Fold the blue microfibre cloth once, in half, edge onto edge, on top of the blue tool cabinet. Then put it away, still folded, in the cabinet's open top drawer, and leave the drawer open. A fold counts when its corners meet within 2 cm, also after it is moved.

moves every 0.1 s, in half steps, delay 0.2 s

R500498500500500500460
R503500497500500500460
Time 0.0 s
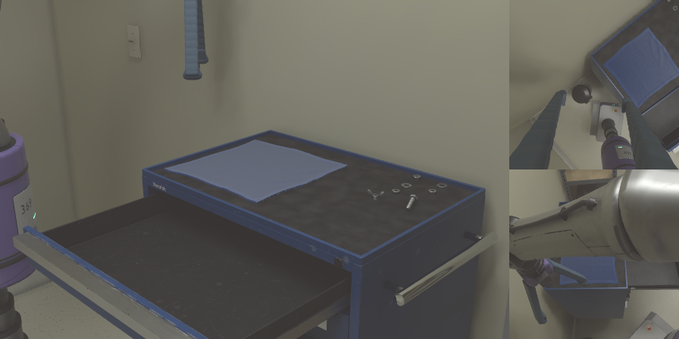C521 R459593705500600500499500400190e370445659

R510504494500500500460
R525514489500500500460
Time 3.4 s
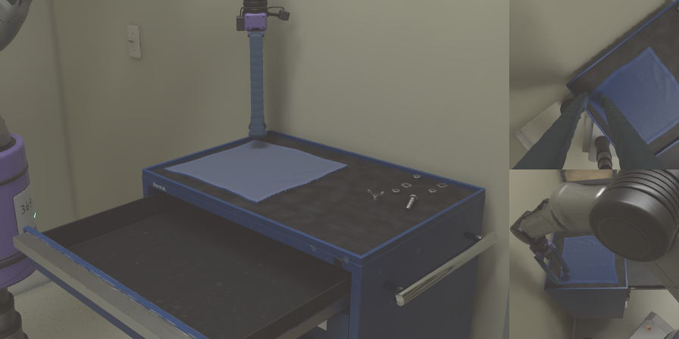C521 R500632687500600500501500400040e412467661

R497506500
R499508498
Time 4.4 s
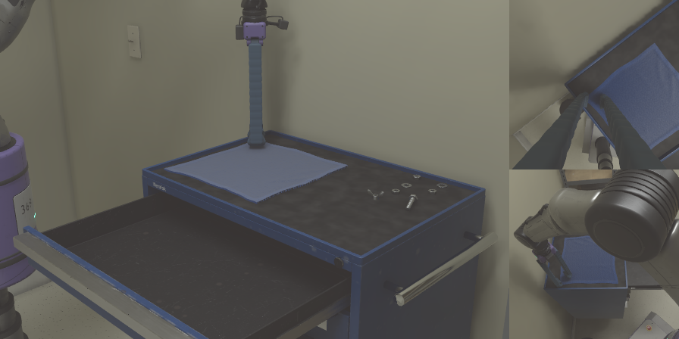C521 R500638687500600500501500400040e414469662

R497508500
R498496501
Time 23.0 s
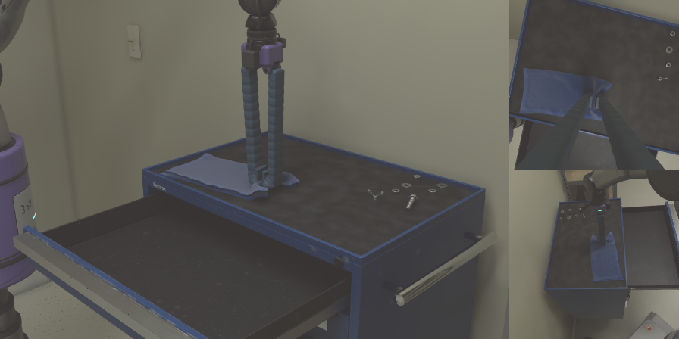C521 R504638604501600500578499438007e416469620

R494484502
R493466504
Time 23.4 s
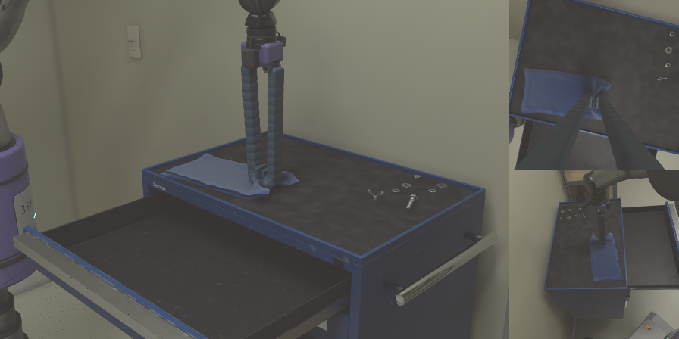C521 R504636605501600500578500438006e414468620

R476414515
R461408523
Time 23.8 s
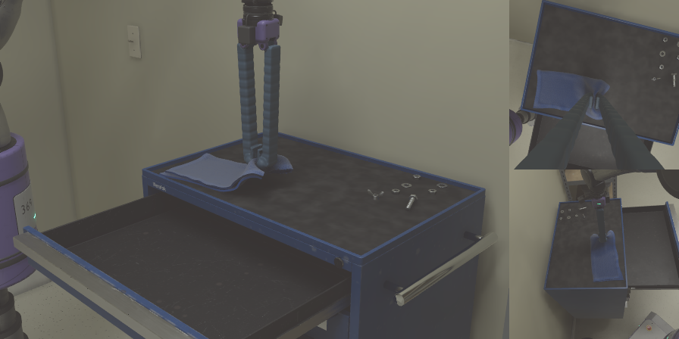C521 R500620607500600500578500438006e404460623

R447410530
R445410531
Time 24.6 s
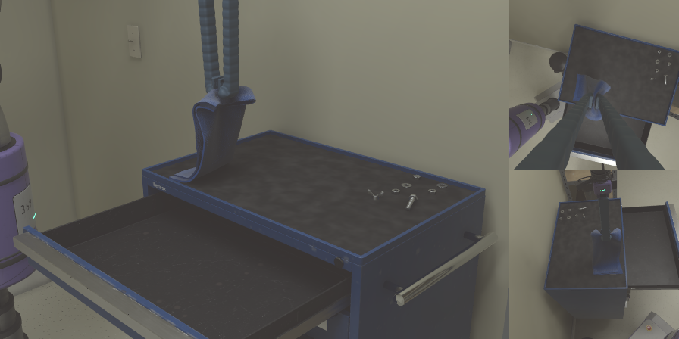C521 R478583620501600499578499438006e372443632

R423434490500502503500
R414452468501504502500
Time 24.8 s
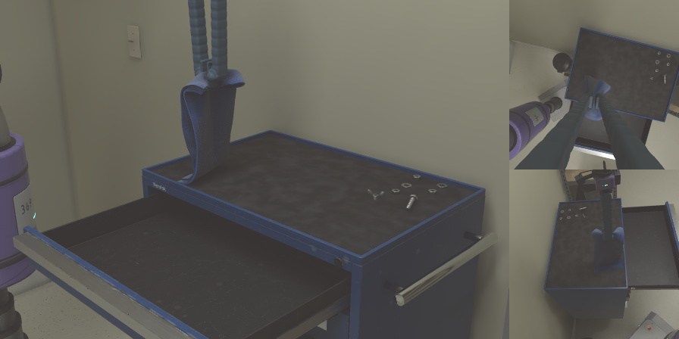C521 R471574622501600500578499438006e363441633

R413470454503506503500
R414488443501506504500
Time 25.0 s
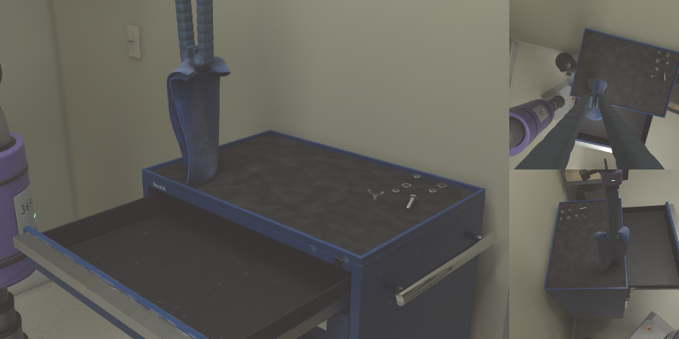C521 R463568620501600499578499437006e353438633

R417506440498506504500
R418524441498506504500
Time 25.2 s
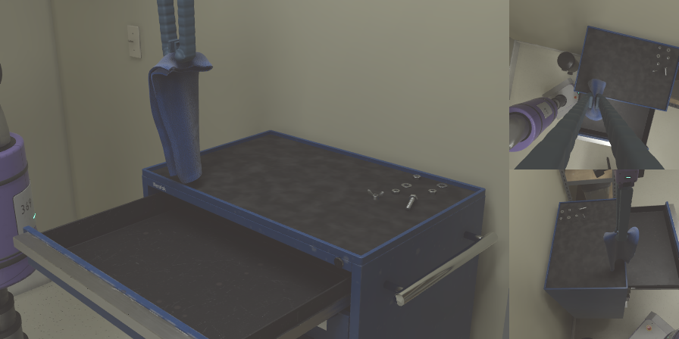C521 R453565614502600501576500435006e345437633

R421538442497506503500
R429554445
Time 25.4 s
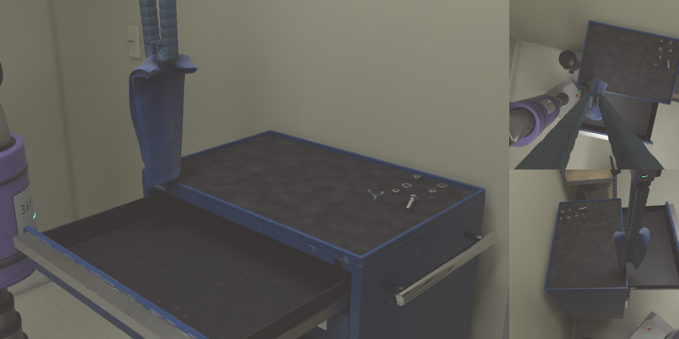C521 R444567608501600501575500434006e339436633

R433562452495504504500
R437564454495504504500
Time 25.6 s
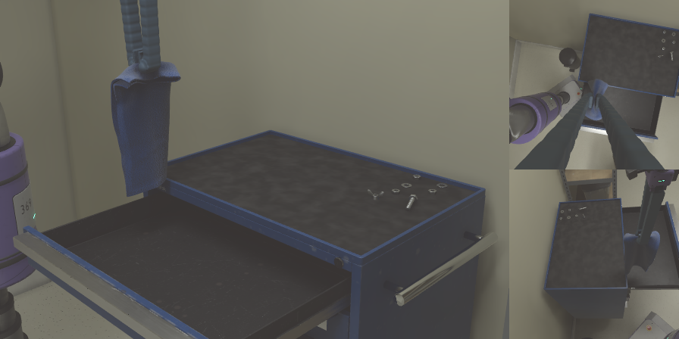C521 R436572602501600502573500432006e335436633

R442560457497504503500
R452550465497504503500
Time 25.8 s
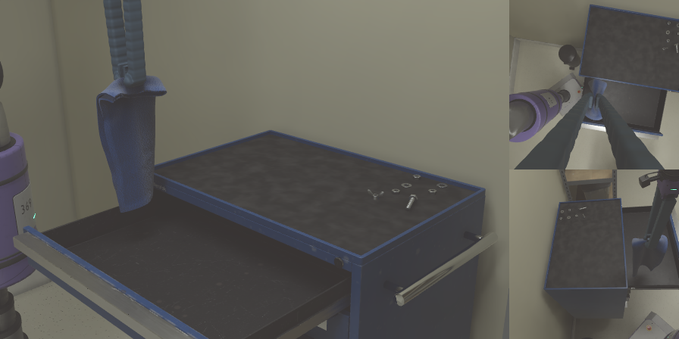C521 R429579597501600501572500431006e333436633

R462538472
R476524481496502501500
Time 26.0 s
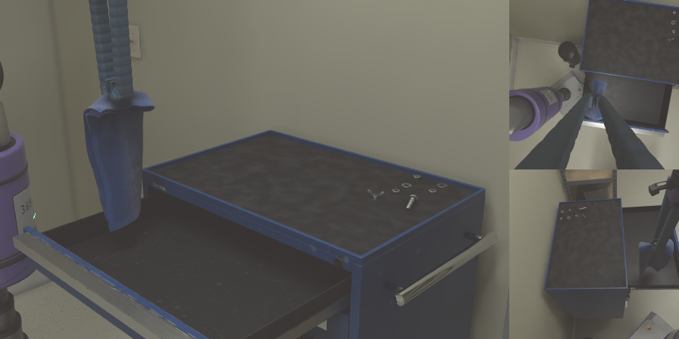C521 R423585592501600502571501430006e333436633

R484514490
R492504497
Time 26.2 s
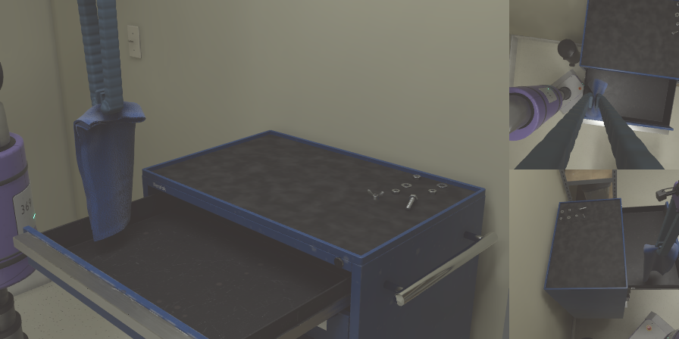C521 R420589590500600501571501430006e332436633

hold
hold
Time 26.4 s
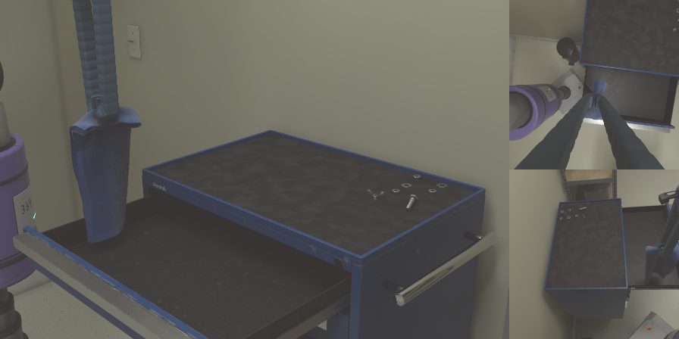C521 R419590589500600501571500429006e332436633

hold
R505502493
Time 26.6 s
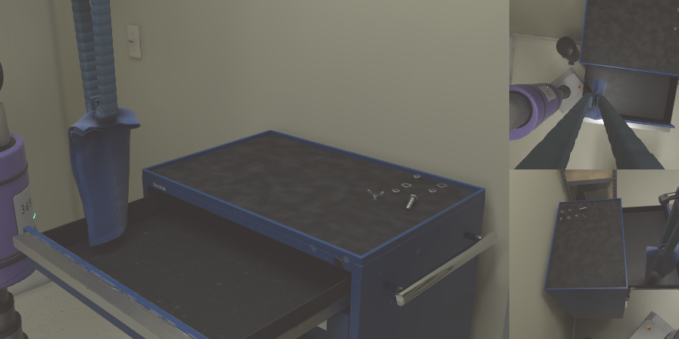C521 R418590589500600500571500429006e332436633

R512510487
R523524475
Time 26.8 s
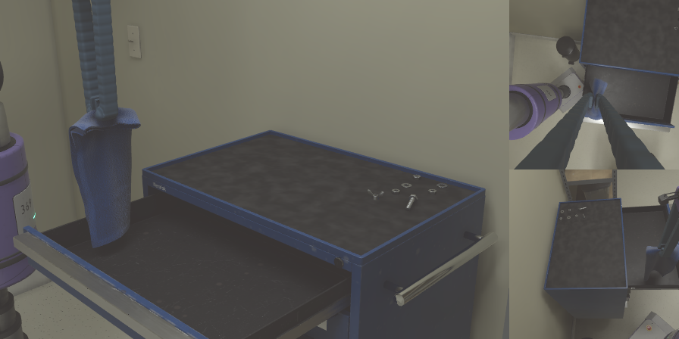C521 R418590589500600500571500429006e333436633

R535534464
R548546451
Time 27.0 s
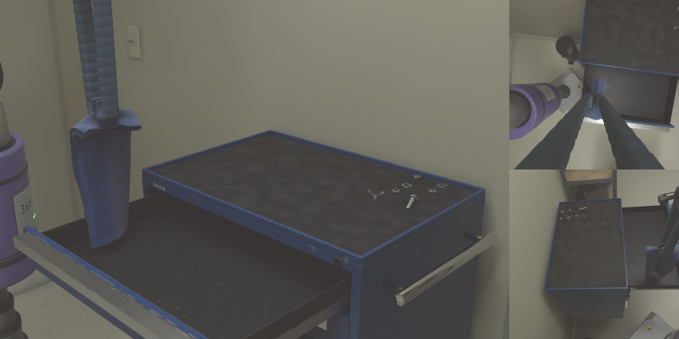C521 R420592587500600500571500429006e337436631

R558554442
R561558437
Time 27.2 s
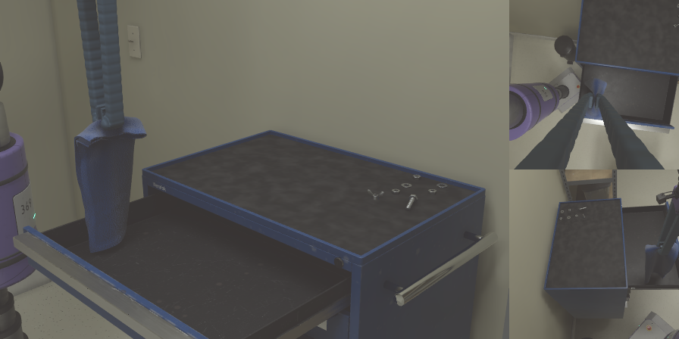C521 R424597583500600500571501429006e345437626

R563558435
R563556435
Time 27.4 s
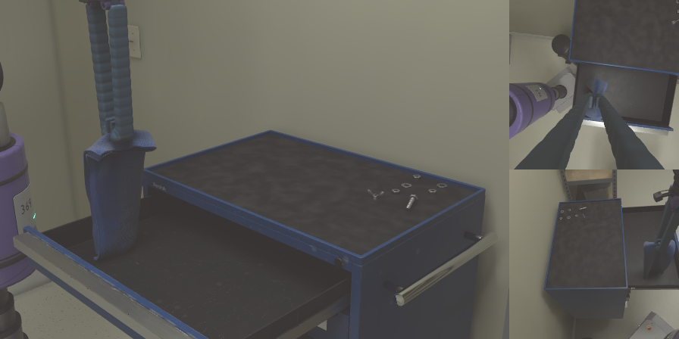C521 R431603576499600501571501429006e355440619

R564556434
R564558434495502497500
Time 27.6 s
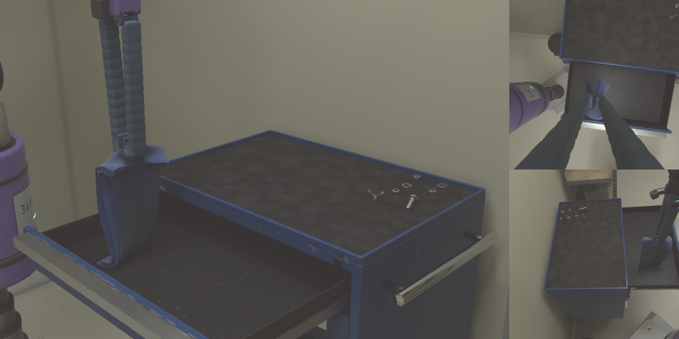C521 R438610569499600501571502429006e365443612

R564558434492502494500
R563558435488500489500
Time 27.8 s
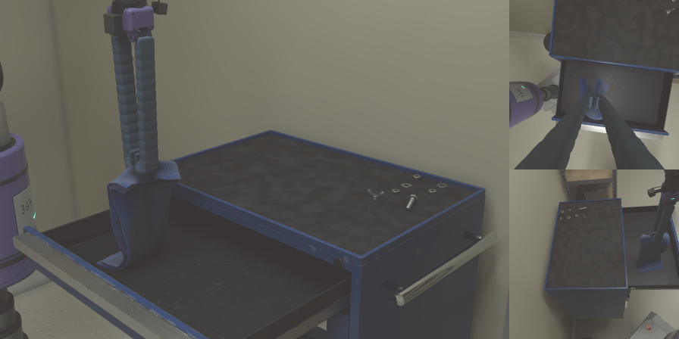C521 R445616562499600501571502429006e374448606

R563558435487500485500
R563558435486500483500
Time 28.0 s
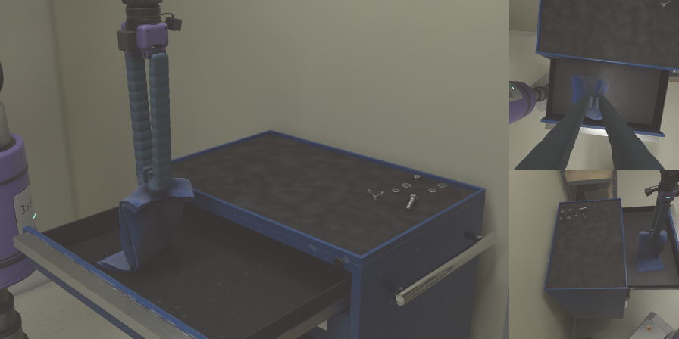C521 R452623555500600499570499429006e380452601

R563558435483500483500
R563556435483500483500
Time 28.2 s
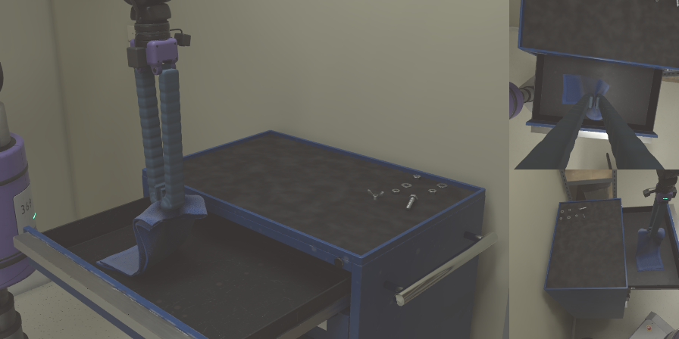C521 R459630548504600495570494429006e385455597

R563556435484500485500
R564556434484500485500
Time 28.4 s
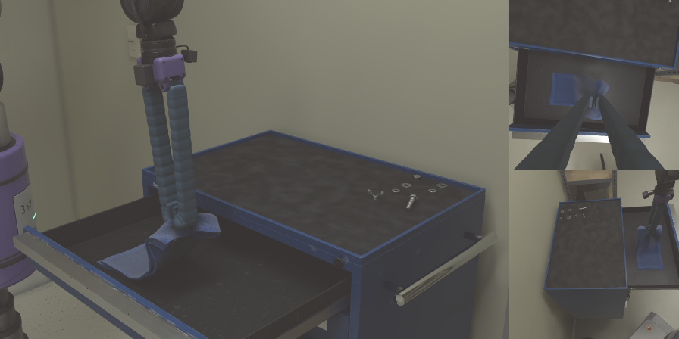C521 R466637542509599490570487429006e390459594

R566556435484500485500
R560550441484500485500
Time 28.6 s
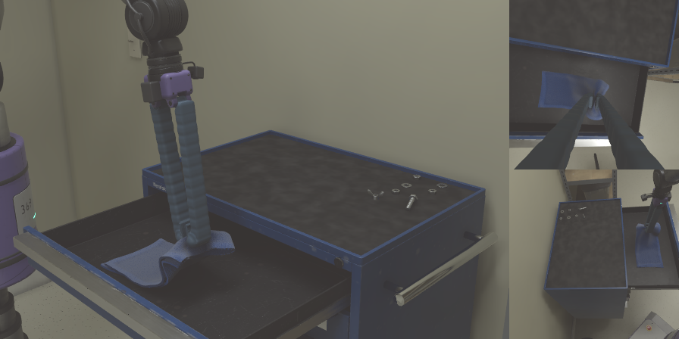C521 R471642536512598487569482430006e393461592

R554544443487500485500
R540536460490500488500
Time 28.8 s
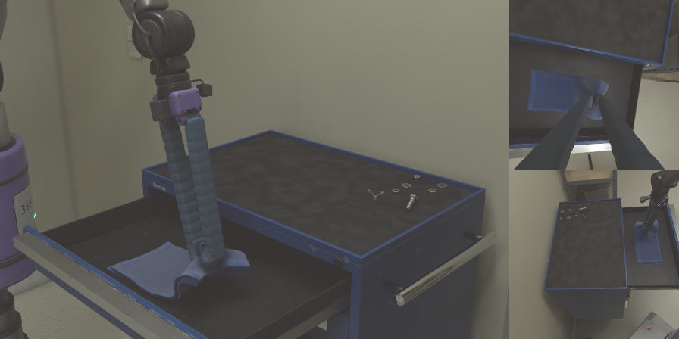C521 R479650528517597481568474431006e401468586

R525530473493500492490
R512524487
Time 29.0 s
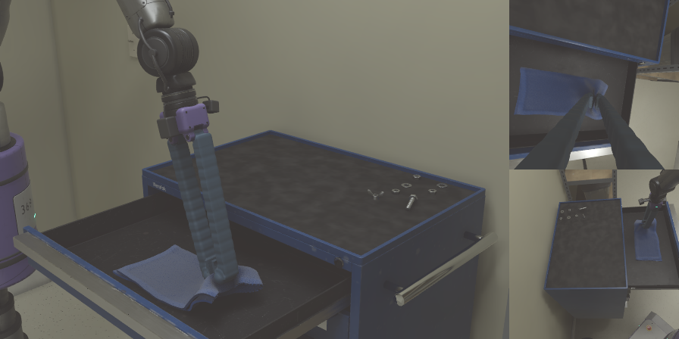C521 R485655522521595478567469432006e404472584

R508516491
R502508496
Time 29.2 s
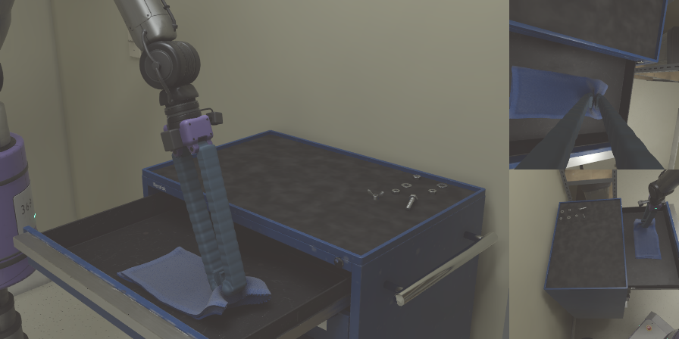C521 R487659520523594476566467433004e406474582

R500500500499500498500
hold
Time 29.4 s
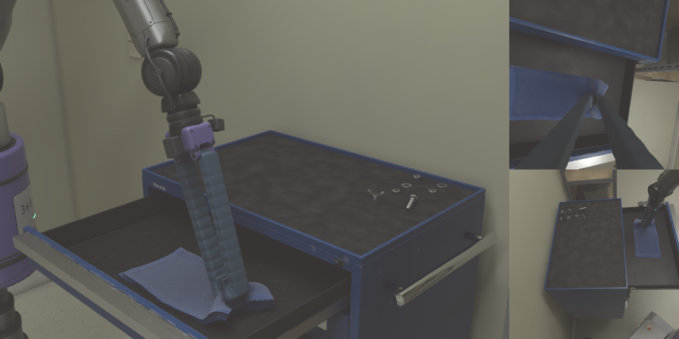C521 R488660519523594476566467433004e407475582

hold
R499496498500500500540
